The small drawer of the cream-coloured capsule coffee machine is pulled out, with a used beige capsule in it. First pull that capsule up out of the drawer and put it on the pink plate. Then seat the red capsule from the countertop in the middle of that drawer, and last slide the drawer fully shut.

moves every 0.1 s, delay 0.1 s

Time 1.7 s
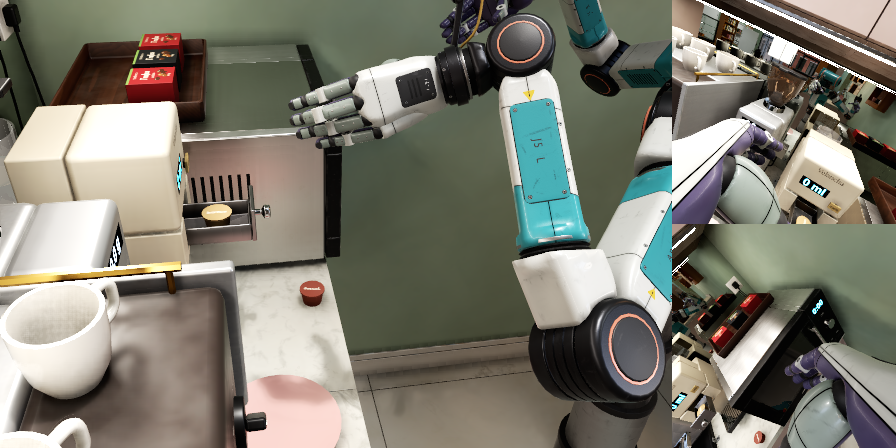C534 R563581531447535423432536563093t515490622i521603619m504605623r487605619l472601598e655618576 L500572419434544561569503572093t515510622i521397619m504395623r487394619l472399598e566611353

hold
Lm500501500
Li498500500m500515501r500508502l500502501
Li496500500m500539494r500536501l501519507
Li495500500m501557477r501558485l504543503
Lm502551466r503560464l509560482
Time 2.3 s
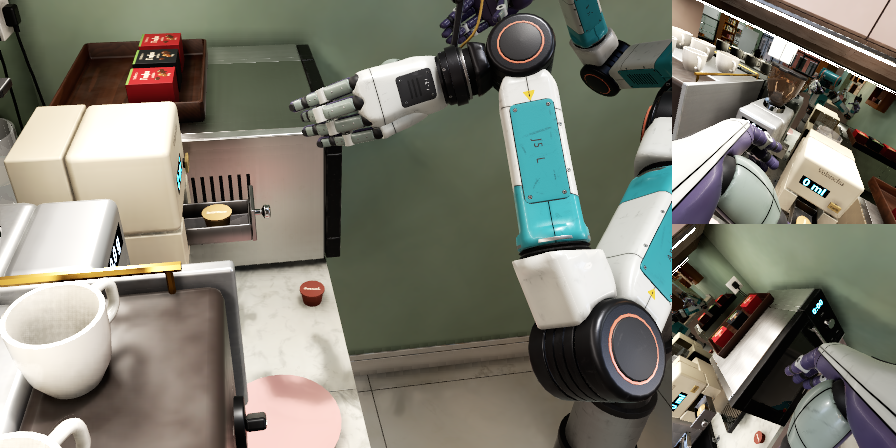C534 R563581531447535423432536563093t515490622i521603619m504605623r487605619l472601598e655618576 L500572419434544561569503572080t515510622i518397619m504434617r487430620l473419605e566611353

Lm502529471r504538462l509548467
Lm501511484r503516472
Lm501503493l503507484
Lr500502494
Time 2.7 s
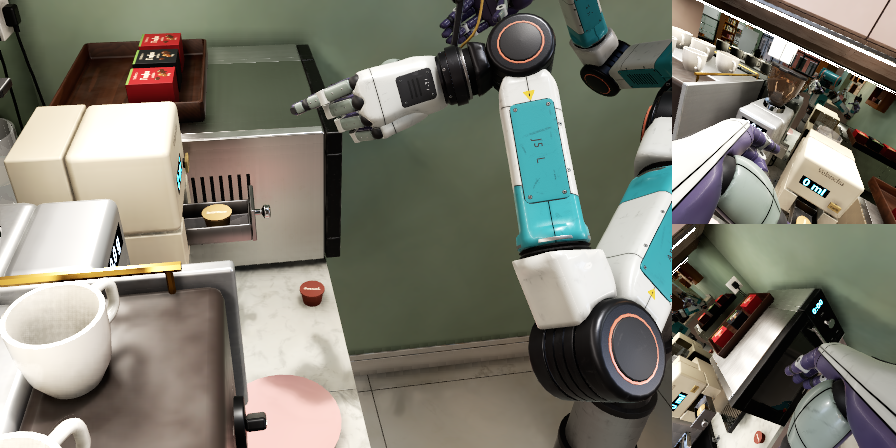C534 R563581531447535423432536563093t515490622i521603619m504605623r487605619l472601598e655618576 L500572419434544561569503572065t515510622i516397619m506463589r491468582l481466574e566611353

L499500500498501501500t500496500i499503501l501501498
L497501501494502501500t500492500i499506502
L495503502490503502500t500490500i499509503r500500499l501500499
L494504503487505503500t500489500i500510503
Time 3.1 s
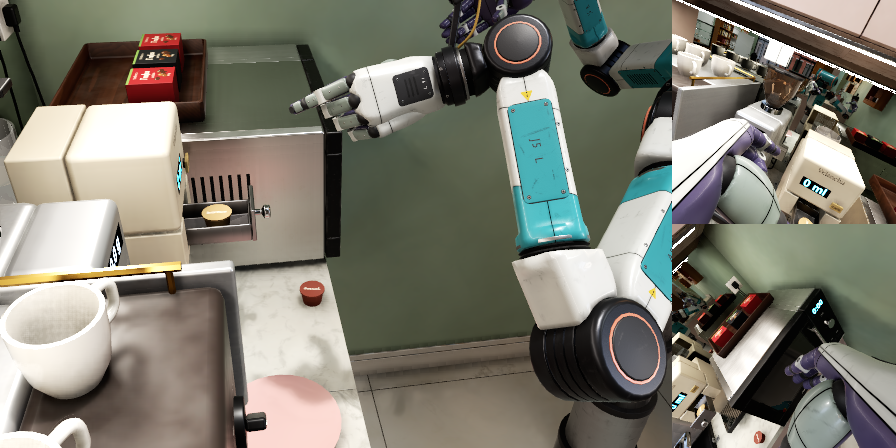C534 R563581531447535423432536563093t515490622i521603619m504605623r487605619l472601598e655618576 L499573419435548559571511570055t515503622i515403620m507463587r491469578l481468571e567611353

L493505503484506503500t500489500i500510502
L492505503483506504500t500489500i500511502
L491505504483506504500t500490500i500509501
L492505504483507504500i500508501m500501499r500500498l501500499
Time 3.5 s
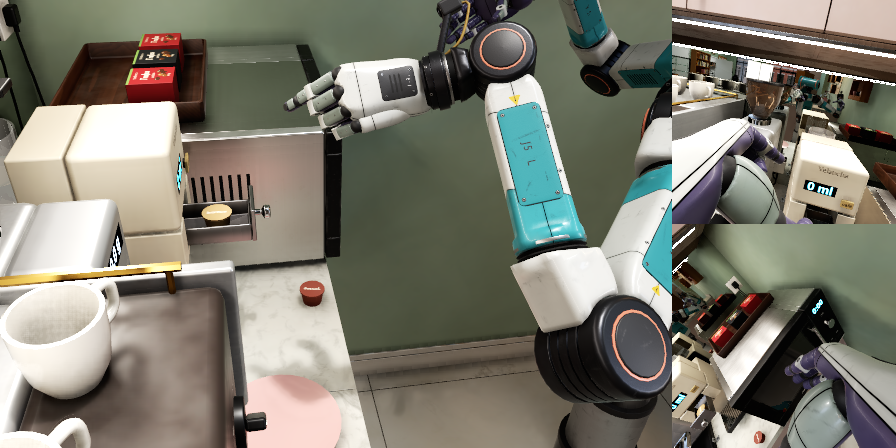C534 R563581531447535423432536563093t515490622i521603619m504605623r487605619l472601598e655618576 L495575420437558552575528560037t515491622i515414623m507463587r491469578l481468571e567610352

R501499500 L492506504483507504500t500505500i500502500m499500500r500500499l501500500
L492506504483506504500t500504500i500501500
L492505504483506504500t500501500m500500501
L492505504483506503500t500497500e501491495
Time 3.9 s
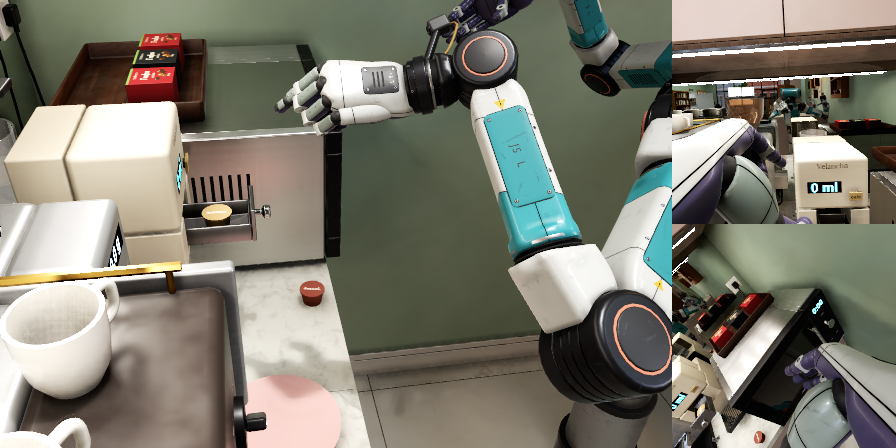C534 R563581531447535423432536563093t515490622i521603619m504605623r487605619l472601598e655618576 L491579422439568540579548539035t515491622i515419623m506464587r491469578l482468570e568607351

L492506504483506503500t500496500
L492505504483507504500t501487498i501513499m500501498r500500498l501500499
L492505504483507504500t500499500i500499500m500500499r500500501l500500501
L492506504483506504500t500495499i500503500r500500499l501500500
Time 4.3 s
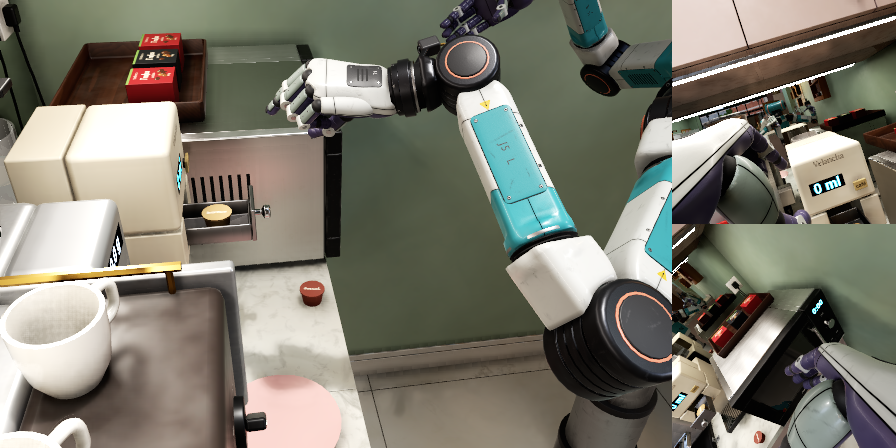C534 R563581531447535423432536563093t515490622i521603619m504605623r487605619l472601598e655618576 L488581423439573529579558519023t516483622i516425623m506464586r491469577l482468570e567604350

L492506504483506504500t499504501i499493500m500499501r500500501l500500501
L492506504483506504500
L492507505484507503500
L491508506484507502500t500502500
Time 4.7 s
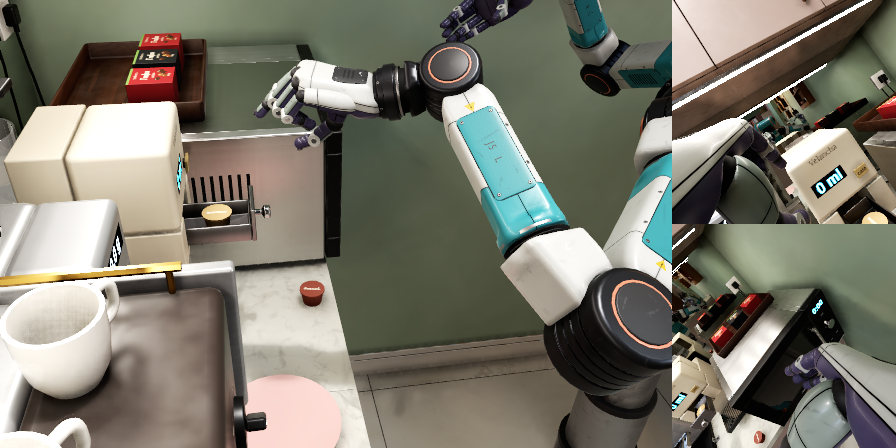C534 R563581531447535423432536563093t515490622i521603619m504605623r487605619l472601598e655618576 L484584424437576515576565496029t515485622i515419623m506463587r491469578l481468570e567601349

L488511508483507501500
L485514511483507498500
L481519515485507494500
L477524519487507490500
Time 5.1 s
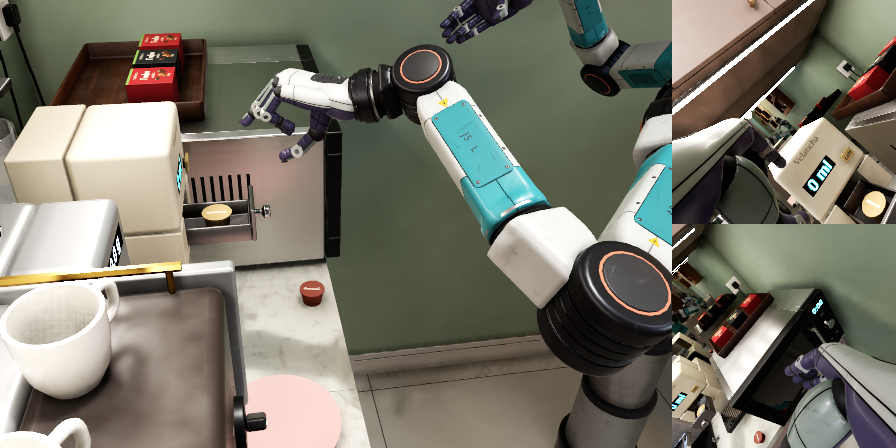C534 R563581531447535423432536563093t515490622i521603619m504605623r487605619l472601598e655618576 L477592429440580500576557468031t515486622i515419623m506463587r491469578l481468571e562591351

L475525520490506488500
L477524519493504487500
L482519516495503489500
L487514512496502492500e487478517
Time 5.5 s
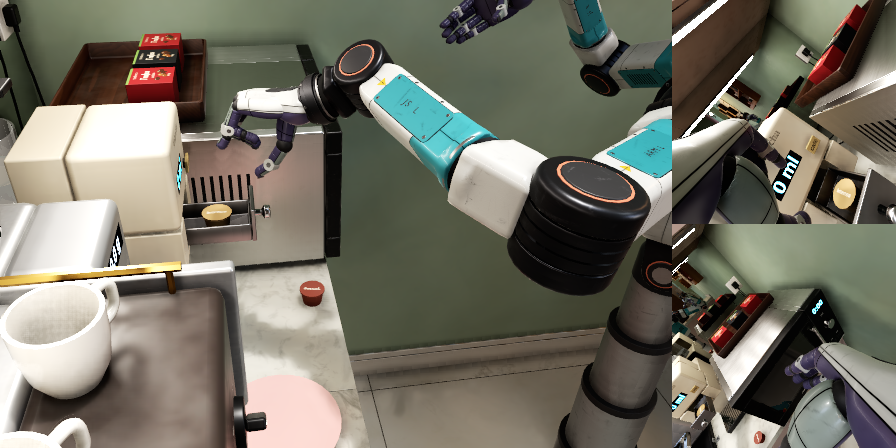C534 R563581531447535423432536563093t515490622i521603619m504605623r487605619l472601598e655618576 L467602437456590493582537457031t515486622i515419623m506463587r491469578l481468571e553572359

L492508507498501495500
hold
hold
hold
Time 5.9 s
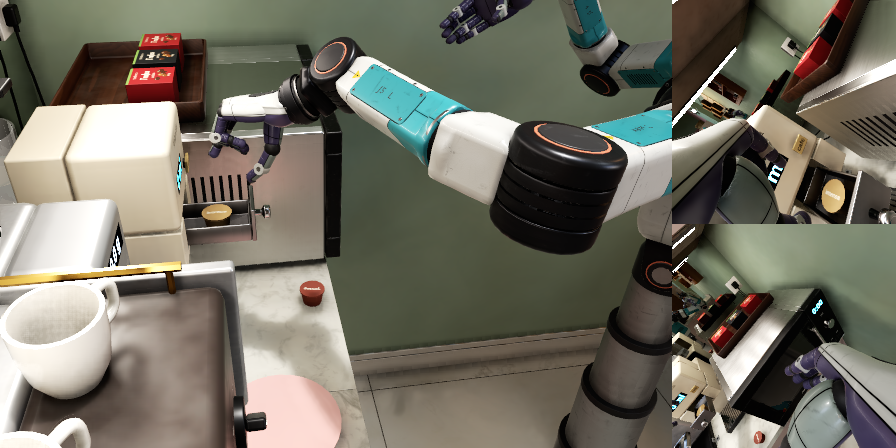C534 R563581531447535423432536563093t515490622i521603619m504605623r487605619l472601598e655618576 L465605439460591492583532455031t515486622i515419623m506463587r491469578l481468571e550569362

hold
L497504501498501497500
L493509502496501494500
L489514504495500491500
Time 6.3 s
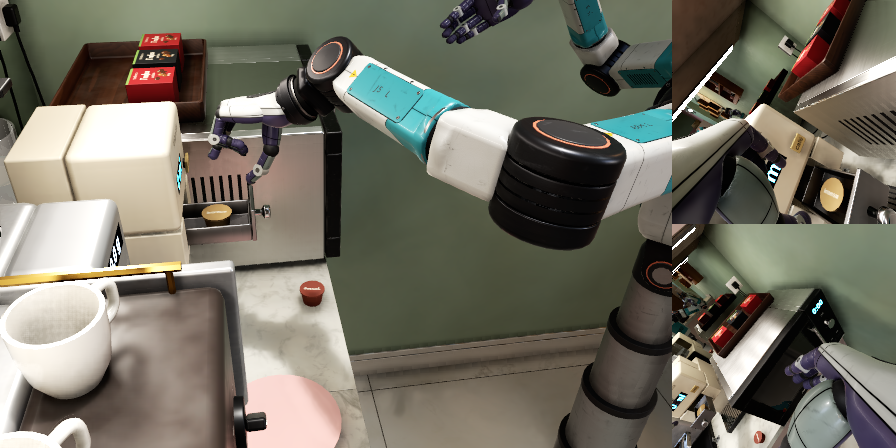C534 R563581531447535423432536563093t515490622i521603619m504605623r487605619l472601598e655618576 L463607439464593490584528454031t515486622i515419623m506463587r491469578l481468571e549567365

R500500500 L487518505494499488500
L485519506493500487500
L486519505493500488500
L489520504495500491500
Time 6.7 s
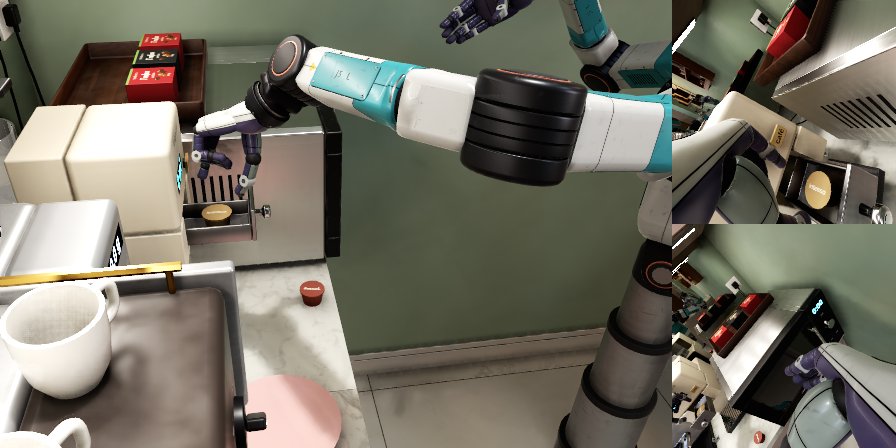C534 R563581531447535423432536563093t515490622i521603619m504605623r487605619l472601598e655618576 L458616441482596480588506453031t515486622i515419623m506463587r491469578l481468571e542559378

L493521502497500494500
L496520500
L498518500
L500515500
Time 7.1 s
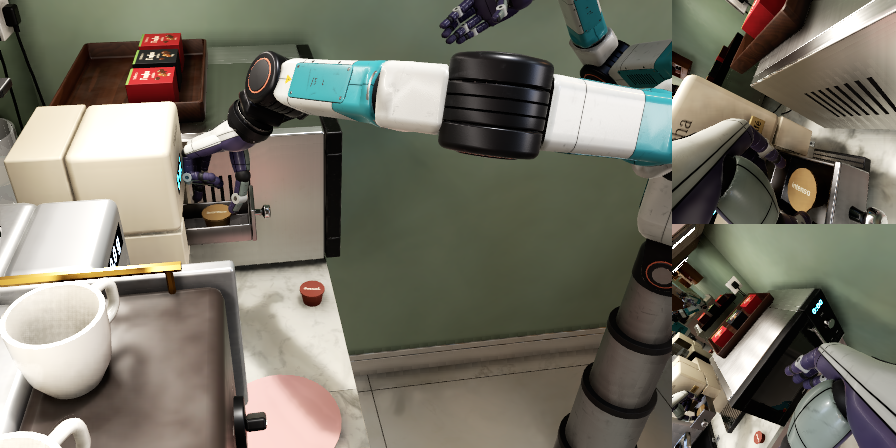C534 R563581531447535423432536563093t515490622i521603619m504605623r487605619l472601598e655618576 L456625442488597478588500452031t515487622i515419623m506463587r491469578l481468571e539559383

L501512499t500498500i500502500
L501507499t500494500i500505500
Lt500491500i500508500
L500500500t500490500i500510500
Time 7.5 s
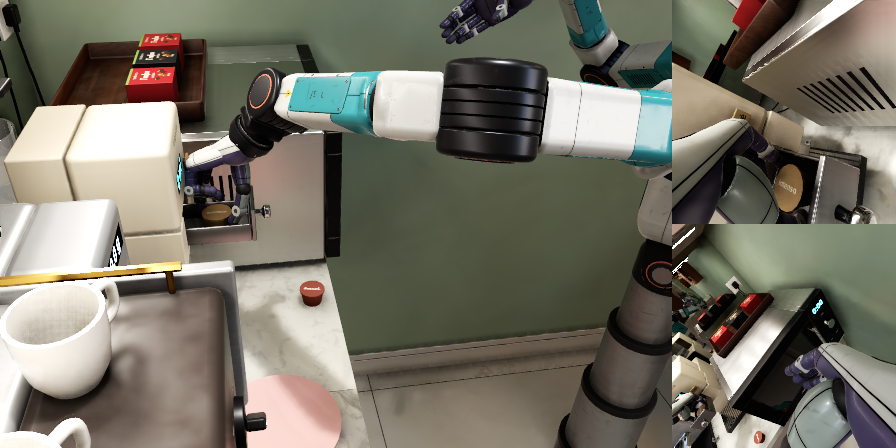C534 R563581531447535423432536563093t515490622i521603619m504605623r487605619l472601598e655618576 L456628441488597478588500452024t515482622i515423623m506463587r491469578l481468571e539561383

Lt500501500i500501500
Lt501499499i501506500m500501499r500500498l501500499
Lt501492498i501511499m500502496r500501496l502501497
Lt501487496i501515498l502501496
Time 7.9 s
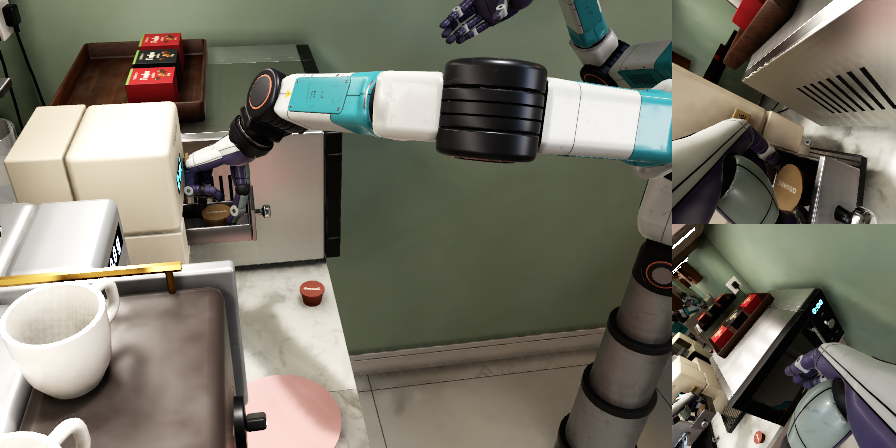C534 R563581531447535423432536563093t515490622i521603619m504605623r487605619l472601598e655618576 L456628442487597478588500452022t515482622i515426623m506464585r491469577l482468569e539561383

Lt501486497i501513498m500502496r500501496l502501496
Lt501482496i502516498m500502496r500501496l502500496
Lm500502496r500501496l502500496
L501493500m500501496r500501496l501501496
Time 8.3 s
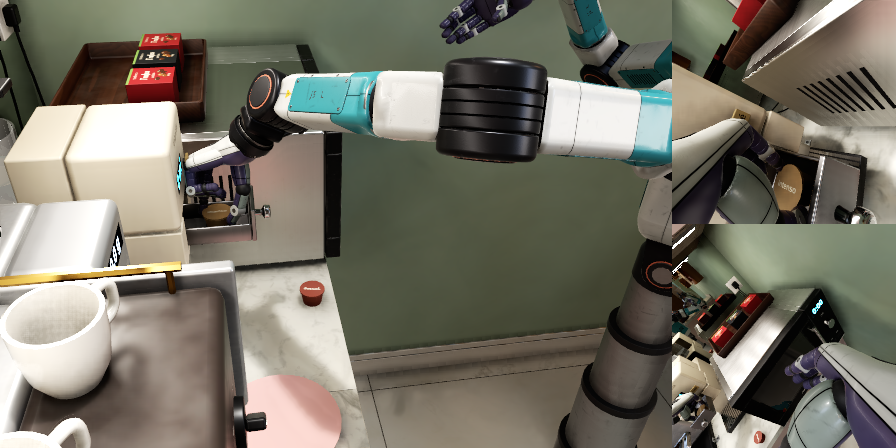C534 R563581531447535423432536563093t515490622i521603619m504605623r487605619l472601598e655618576 L456628442487597478588500452019t515481622i515427623m506466581r492470573l483469564e539561383

L501482500i502517497m500501496r500501496l501501496
L502473499m500501496r500501496l500500497
L503467498500500501500t501484496m500501496r500501496l500500498
L508471491502500504500t501485497i501513498m500501496r500501496l500500498
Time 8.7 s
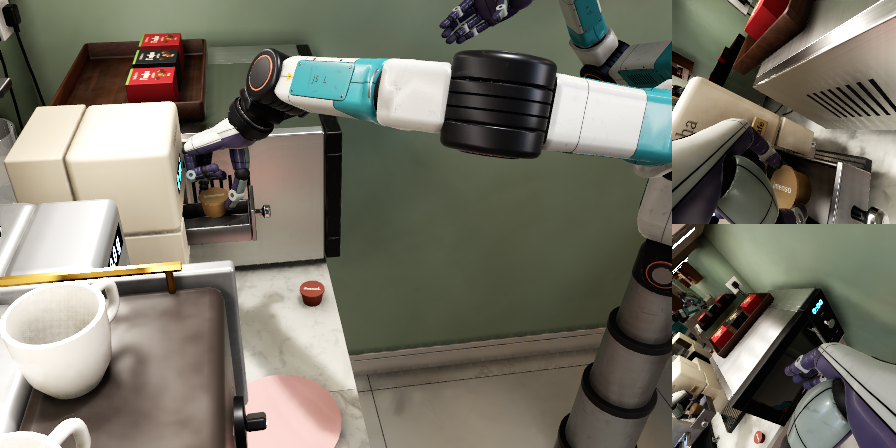C534 R563581531447535423432536563093t515490622i521603619m504605623r487605619l472601598e655618576 L456618441487597478588501452015t515479622i516430623m507468575r492472569l483470559e541557382

L518482480504499509500i501512498m500500496r500500496l500499498e519516459
L526495469506498513500t501487497i500511498
L530502464508497515500t501486497i501514498m500500497r500500497
L530512464508497513500t502484496i502516497m500500498r500500497
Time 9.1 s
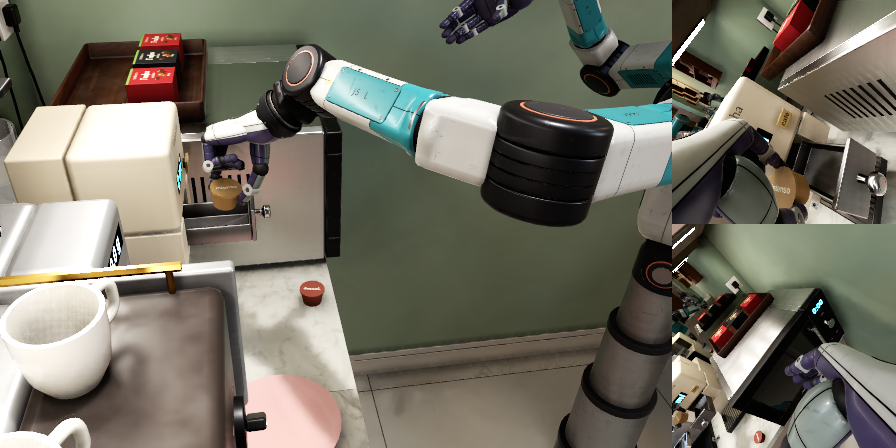C534 R563581531447535423432536563093t515490622i521603619m504605623r487605619l472601598e655618576 L466614430470594485587521456016t515479622i515428623m507468571r492472565l483469557e552572360

L526523465505497509500i502517497
L520534466502496503500r500499498e534559477
L515541468499495498500t501484496
L512543469498495496500t501487497i502514498
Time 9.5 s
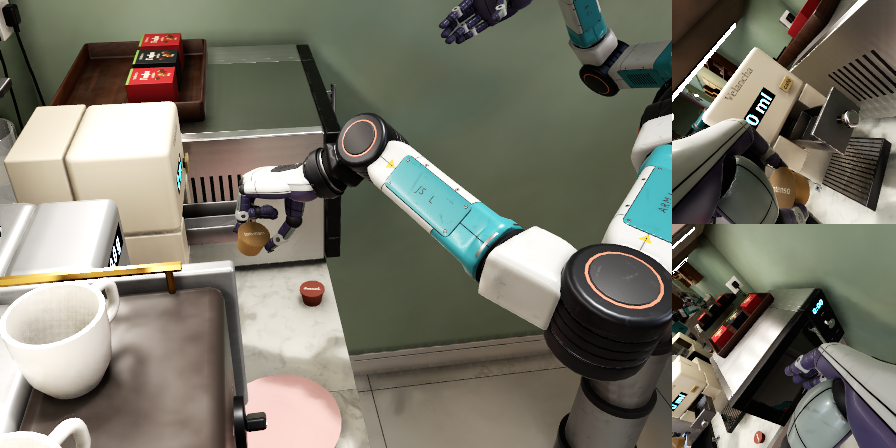C534 R563581531447535423432536563093t515490622i521603619m504605623r487605619l472601598e654618576 L475627415464593488588529462016t515479622i515429623m507468570r492471564l483469557e567599349

L511544471498495495500t501488497i502512498
R502499499 L512544470498495494500t500492498i501507499
R499500499 L511544469497495495500m500499501r499500500l501500502
L509543471497496495500m500499502l501500503e518512495
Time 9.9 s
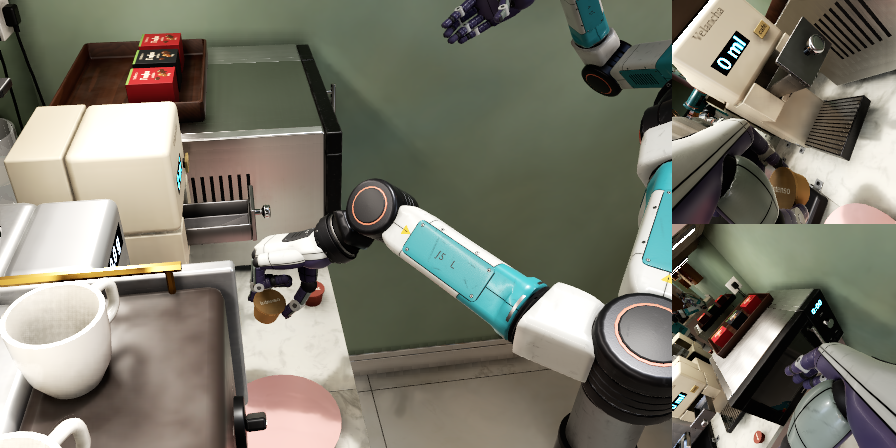C534 R564581531447535423432536563093t515490622i521603619m504605623r487605619l472601598e655618576 L480647402472594482592521468017t515480622i515428623m507468570r492471564l483469557e576610346

L507541473498496494500t500492499i501508499m500499503r499499501e513506496
L504538476497497492500e503501499
R501499500 L500536482497499491500e492494502
R500500502 L495530489497500491500t501490498i501509499m500500501r500500499
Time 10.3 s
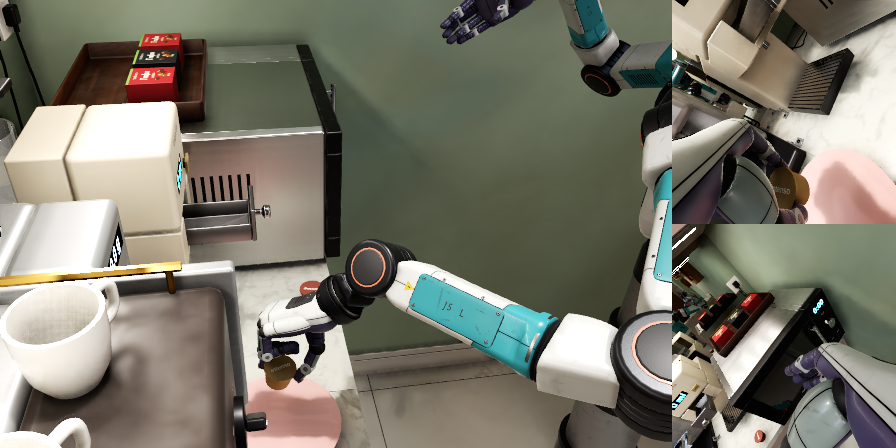C534 R564580531447535423431536563093t515490622i521603619m504605623r487605619l472601598e655618576 L483665391484596478595509471018t515480622i515428623m507467573r492470566l483469559e579610345

L495523492497500492500t501489498i501510499m500500499r500500498
L497514495498500495500t501487497i501512498r500500497l501500500
Lt501489498i501511499m500500498l500500499
R500499500 Lt501491498i501509499
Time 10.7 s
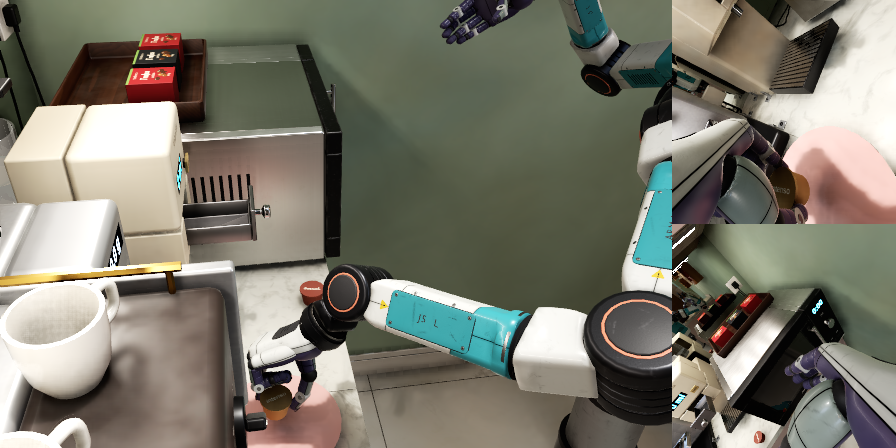C534 R564581531447535423432536563093t515490622i521603619m504605623r487605619l472601598e655618576 L481672389492596475596500471017t515480622i515428623m507467572r492471566l483469558e574606347

L501499500i501508499l501500501
Lt501492499m500500501r500500499l501500502
L500504500m500500502r499500500
L500512500l501500502
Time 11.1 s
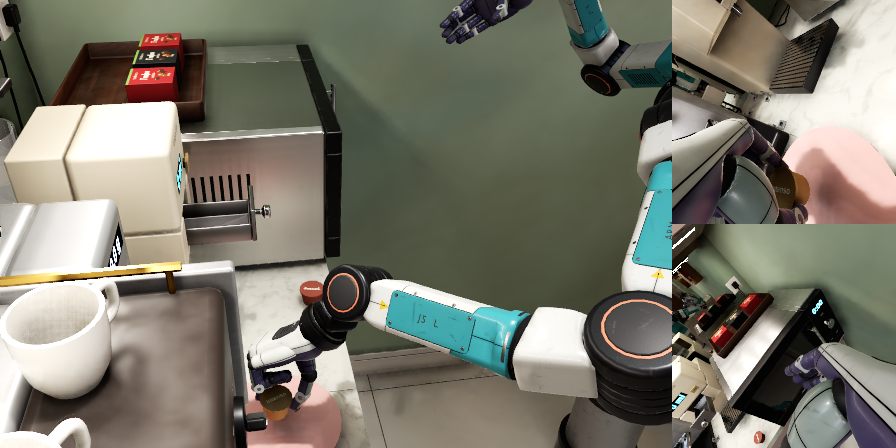C534 R563581531447535423432536563093t515490622i521603619m504605623r487605619l472601598e655617576 L481672389492597475596500471018t515480622i515428623m507467572r492471565l483469558e574607347

R501500499 L501515499
L501514499
L501512500
L501509500e497499501
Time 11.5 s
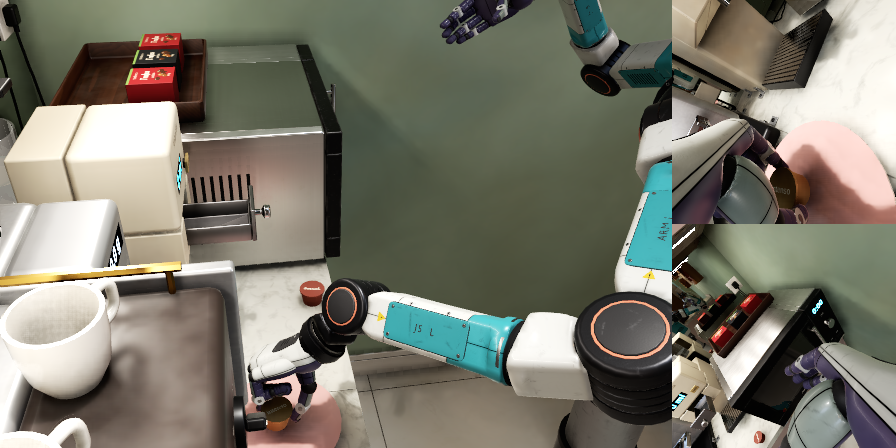C534 R563581531447535423432536563093t515490622i521603619m504605623r487605619l472601598e655617576 L481678389492596475596500471018t515480622i515428623m507467573r492471566l483469559e573608348

L500506500t500495499i500504500r500500499l500500501e497498501
R500499500 Lt499500500i500501500r500500499l500500499
L501500499t500501500i500499500r500500499l501500500
R501500499 Lt500501500r499500500l501500500
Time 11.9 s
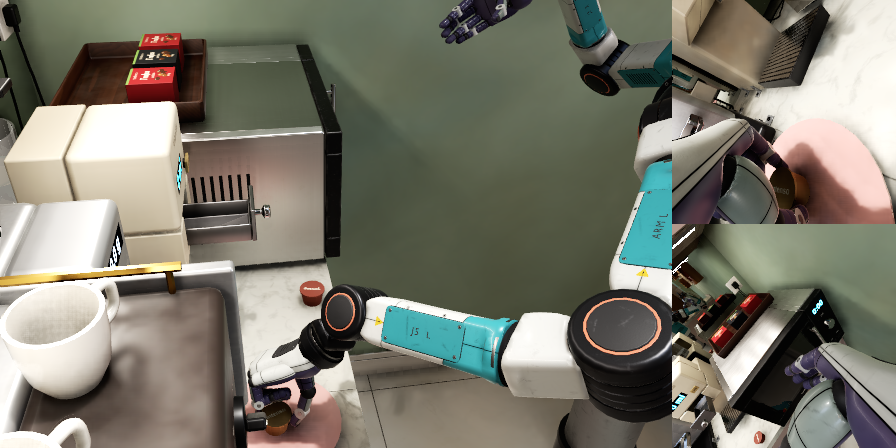C534 R563581531447535423432536563093t515490622i521603619m504605623r487605619l472601598e655617576 L481681389492596475596500471020t515481622i515427623m507467573r492471566l482469558e572608348

Lt500501500i500499500r500500501
L500500501t500501500i500499500r500500501
L499500502t500505500i500495500m500500501l500500501
Lt501507500i500491500m500500505r500500503l500499504
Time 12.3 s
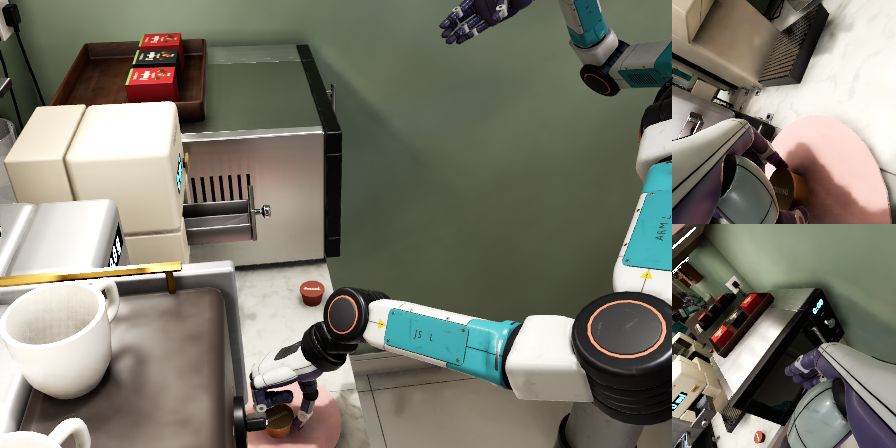C534 R563581531447535423432536563093t515490622i521603619m504605623r487605619l472601598e655617576 L481681388492597475596500471021t515482622i515426623m507467573r492471567l483469558e573608348

Lt501505500m500499505l500499506
R502499499 Lr500500503
L501497499m499497508r500499503l500499508
L500488500m499498508r500499503
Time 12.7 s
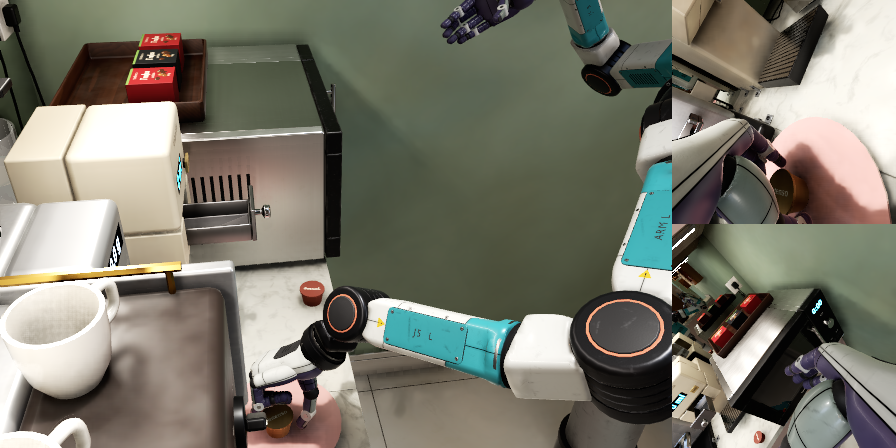C534 R564580531447535423432536564093t515490622i521603619m504605623r487605619l472601598e656617576 L482680389492597475596500471032t516488622i515417623m507466580r492471572l482468564e572608348

L500479502r500499503l500500504
R501500500 L502477510501500503500m500499503r499499503l500499504
R501499499 L505479521503501507500r499499503l500499502
L508486535504502511500m500499501l501499502
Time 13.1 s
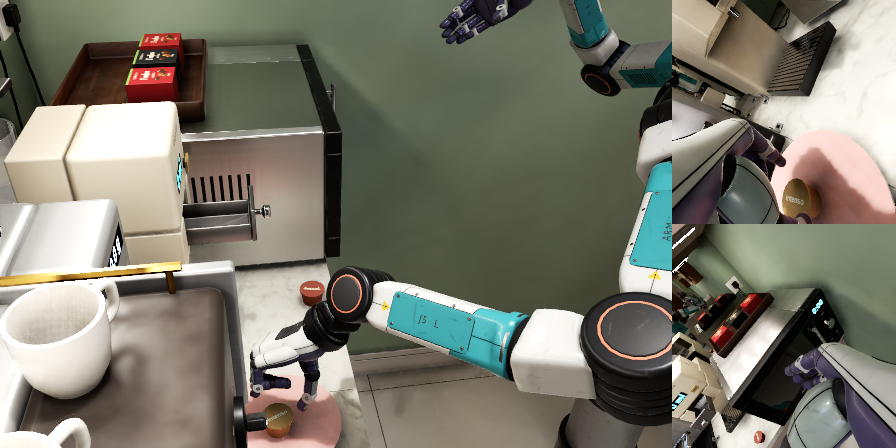C534 R563581531447535423432536563093t515490622i521603619m504605623r487605619l472601598e655617576 L482671394487596477595506470033t515488622i515417623m506464586r491469577l481468570e575608347

R500500500 L510494546505502514500r500500501l501500501
L510497550505503515500e505530510
L510497551506503515500e505534515
L510497552505503512500
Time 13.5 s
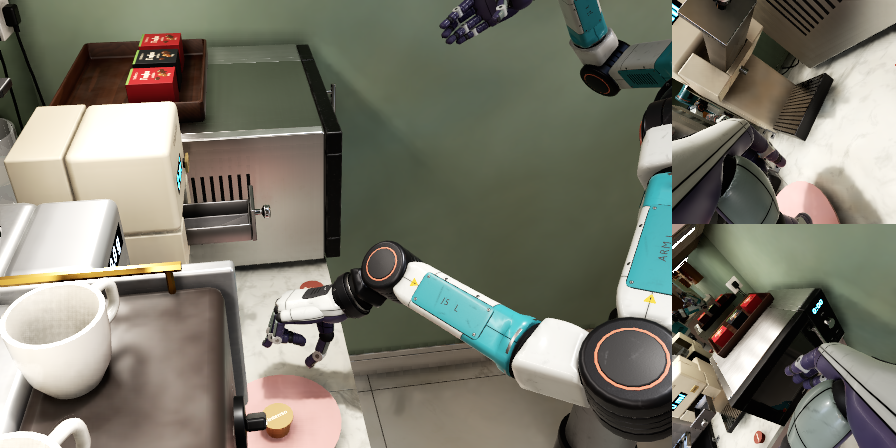C534 R563581531447535423432536563093t515490622i521603619m504605623r487605619l472601598e655617576 L485669415465593485590529468033t516488622i515417623m506464586r491469578l482468571e577621351

L510498552503504508500
L508500552500504500500
L507501551497504493500
L505502546495504488500
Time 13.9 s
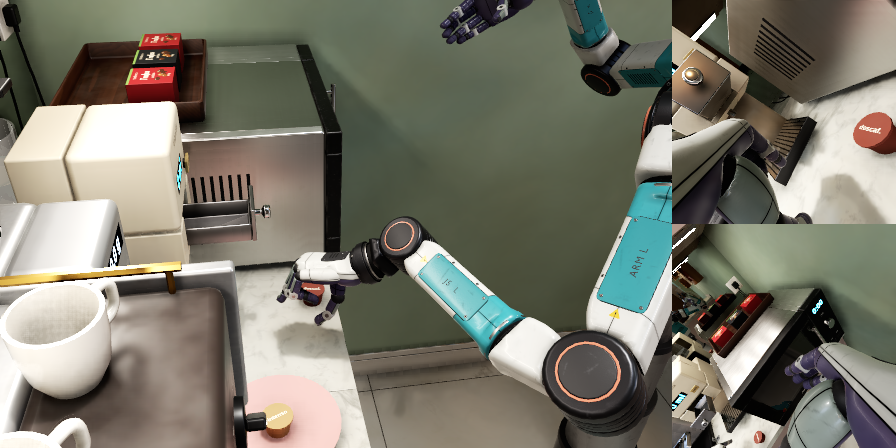C534 R563581531447535423432536563093t515490622i521603619m504605623r487605619l472601598e655617576 L488669436461591487588532464033t516488622i515417623m506464586r491469578l482468571e574632360

L504503540493503485500
L504502535493503485500
L503501531495503487500
L502500523497502490500
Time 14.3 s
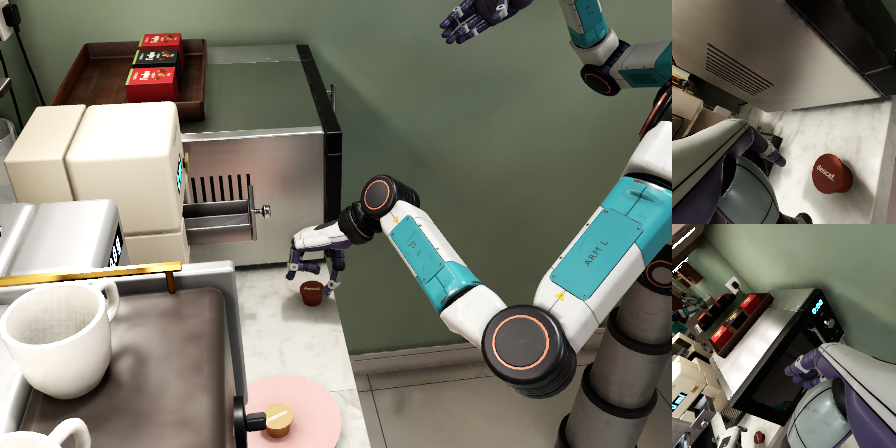C534 R563581531447535423432536563093t515490622i521603619m504605623r487605619l472601598e655617576 L490670454483596479590507458033t516488622i515417623m506464586r491469578l482468571e559638381

L502500515497501493500
L502500507
L501500502500501499500
hold
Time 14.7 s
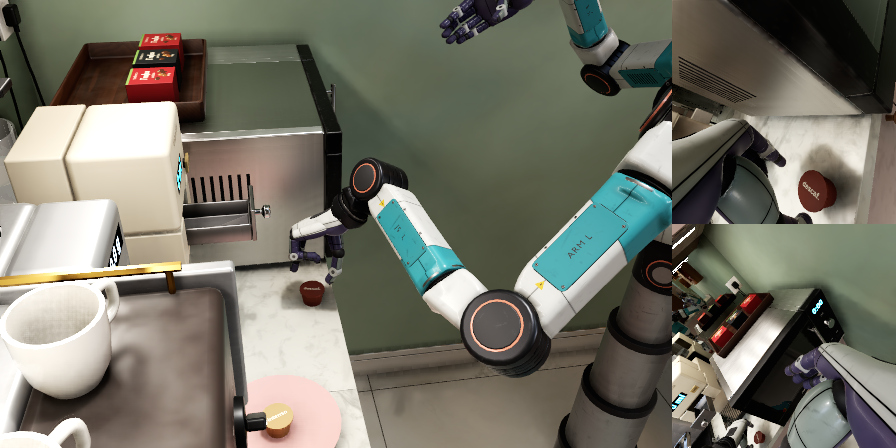C534 R563581531447535423432536563093t515490622i521603619m504605623r487605619l472601598e655617576 L491670459489596476590500457033t516488622i515417623m506464586r491469578l482468571e557639387

hold
L500507500
L501515500
L501517500
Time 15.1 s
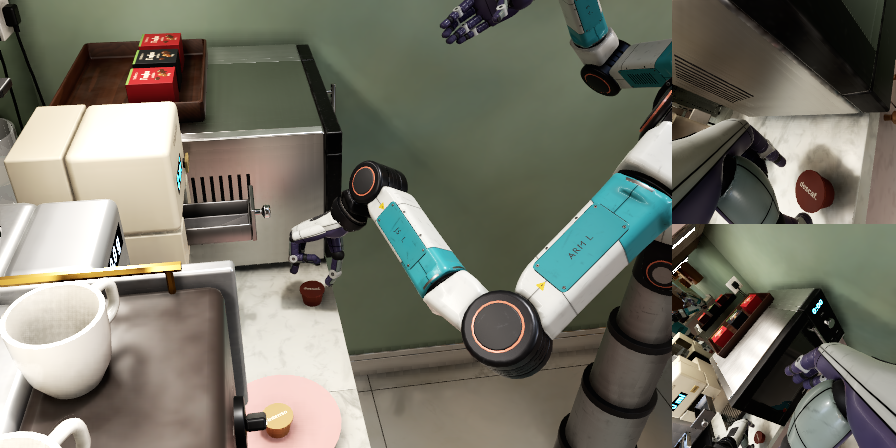C534 R563581531447535423432536563093t515490622i521603619m504605623r487605619l472601598e655617576 L491673459489597477590500456033t516488622i515417623m506464586r491469578l482468571e557639387

L500514500
L501512500
L501511500t500498500
L500507499t500495500i500503500
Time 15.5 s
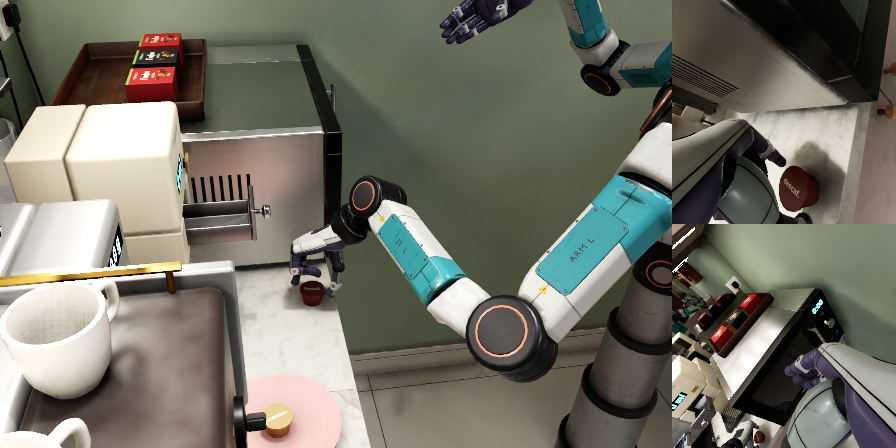C534 R563581531447535423432536563093t515490622i521603619m504605623r487605619l472601598e655617576 L491679459489597477590500456033t516488622i515417623m506464586r491469578l482468571e559641387

L500503499t500491500i500507500
Lt499490500i499509500
Li499510500
Lt500504500i500503500
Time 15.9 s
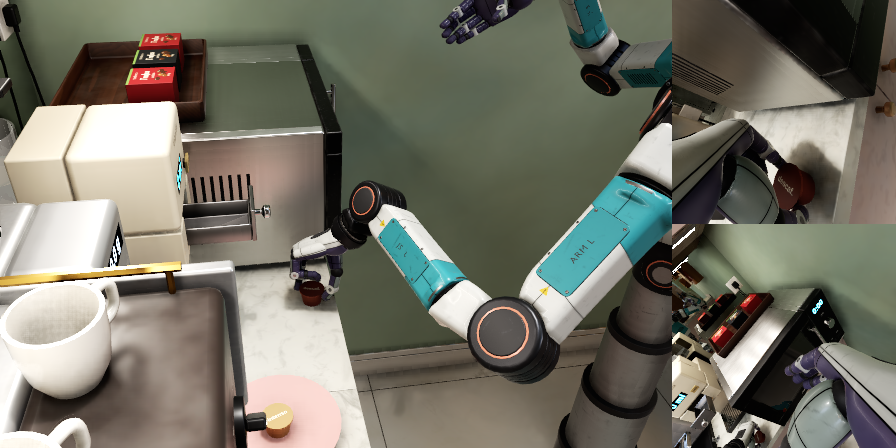C534 R563581531447535423432536563093t515490622i521603619m504605623r487605619l472601598e655617576 L491681458489597477590500456021t515480623i515424623m506463587r491469578l482468571e560642387

Lt501499499i501505500m500501499r500500499l501500499
Lt502491497i502509499m500502496r500501496l501501497
Lt501484496i501512498l502501496
L500497500m500502496r500501496l502500496
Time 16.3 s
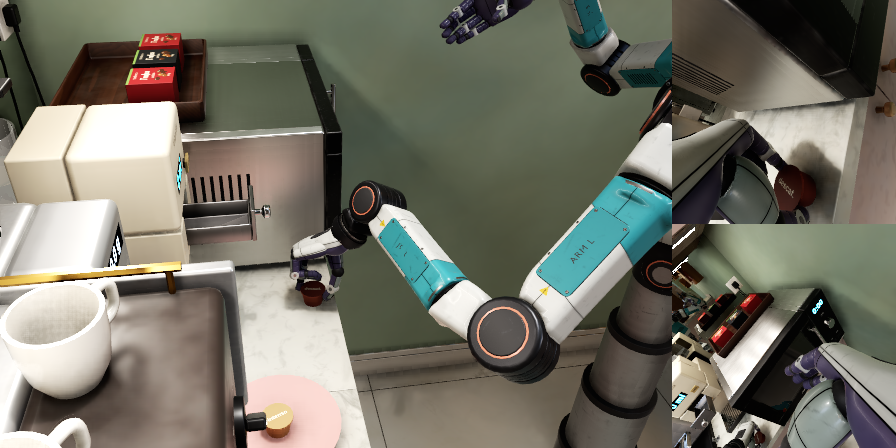C534 R563581531447535423432536563093t515490622i521603619m504605623r487605619l472601598e655617576 L491681458489597477590500456019t516480622i516428623m506465584r492470575l482469568e560642387

L500488500t501485497i501513498m501502496r500501496l502500496
L501478500500500501500t501487498i501512499m501502496r500501496l501500496
L501470498502500504500t501485497i501514498m500501496r500501496l501501496
L502464495504500507500i502516498m500501496r500501496l501500496
